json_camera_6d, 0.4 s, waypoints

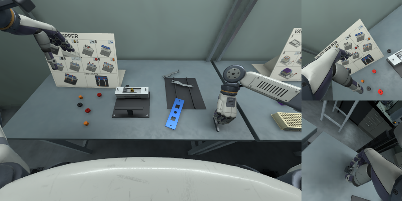R 348 89 512, 0 58 82, -11 81 -57, 18, tips 15 24 124, 15 70 126, 7 43 75, -10 40 66, -22 40 59. L -331 -165 379, 0 58 82, -1 82 -58, 96, tips 15 12 123, 21 -106 124, 4 -106 125, -13 -107 122, -28 -104 102. Camera 491, 0 -58 -82
{"right": {"position": [0.348, 0.089, 0.512], "rotation": [0.994, 0.086, -0.066, -0.108, 0.813, -0.572], "gripper": 0.018, "thumb": [0.015, 0.024, 0.124], "index": [0.015, 0.070, 0.126], "middle": [0.007, 0.043, 0.075], "ring": [-0.010, 0.040, 0.066], "little": [-0.022, 0.040, 0.059]}, "left": {"position": [-0.331, -0.165, 0.379], "rotation": [1.000, 0.009, -0.007, -0.011, 0.816, -0.578], "gripper": 0.096, "thumb": [0.015, 0.012, 0.123], "index": [0.021, -0.106, 0.124], "middle": [0.004, -0.106, 0.125], "ring": [-0.013, -0.107, 0.122], "little": [-0.028, -0.104, 0.102]}}

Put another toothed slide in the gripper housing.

{"right": {"position": [0.348, 0.089, 0.511], "rotation": [0.994, 0.086, -0.066, -0.108, 0.814, -0.571], "gripper": 0.007, "thumb": [0.015, 0.031, 0.124], "index": [0.015, 0.061, 0.126], "middle": [0.006, 0.044, 0.074], "ring": [-0.010, 0.040, 0.066], "little": [-0.022, 0.040, 0.059]}, "left": {"position": [-0.331, -0.165, 0.379], "rotation": [1.000, 0.009, -0.007, -0.011, 0.816, -0.577], "gripper": 0.096, "thumb": [0.015, 0.012, 0.123], "index": [0.021, -0.106, 0.124], "middle": [0.004, -0.106, 0.125], "ring": [-0.013, -0.107, 0.122], "little": [-0.028, -0.104, 0.102]}}
